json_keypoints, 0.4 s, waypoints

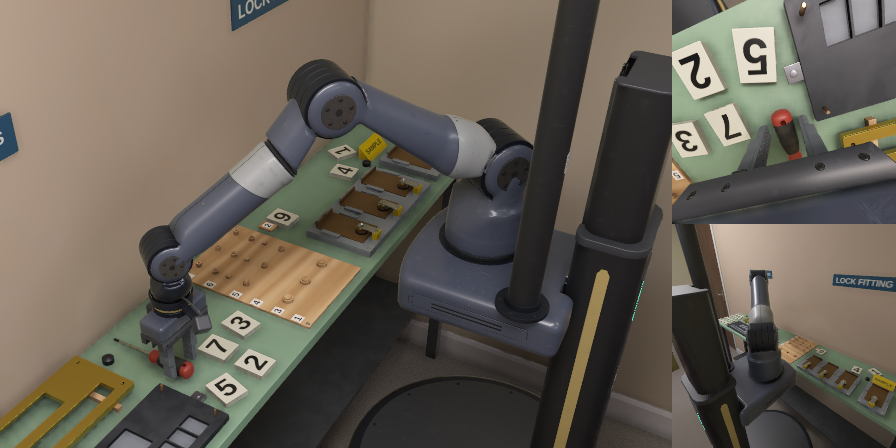R 424 456 24, -1 -1 -100, 6 100 -1, 41. Base. Camera -260 1253 1008, 37 -74 -57, -89 -46 2
{"arm": {"points": [424.4, 457.6, 144.0, 421.6, 425.8, 24.4, 425.5, 486.6, 23.7]}, "base": [0.0, 0.0, 0.000]}

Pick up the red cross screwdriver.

{"arm": {"points": [424.0, 457.8, 122.6, 421.2, 426.1, 2.9, 425.1, 486.9, 2.3]}}
